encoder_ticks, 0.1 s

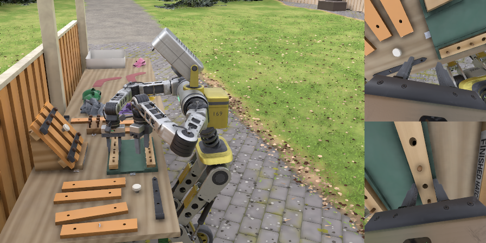R joints 85 4 -89 81 86 -88 -15, 436 58 43, 0 4 -100, 100 2 0, 39. L joints 84 74 -63 134 103 -106 28, 299 271 146, 0 0 -100, -55 -84 0, 56. Torso joints 371. Base. Camera 297 1657 818, -11 -92 -37, -99 12 1
3020,2098,1041,2966,3022,1043,1878,39,2998,2890,1326,3570,3222,846,2368,56,371,0,0,2048

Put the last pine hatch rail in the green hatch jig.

3017,2088,1031,2949,3020,1035,1872,0,2999,2888,1326,3570,3222,845,2370,56,371,0,0,2048
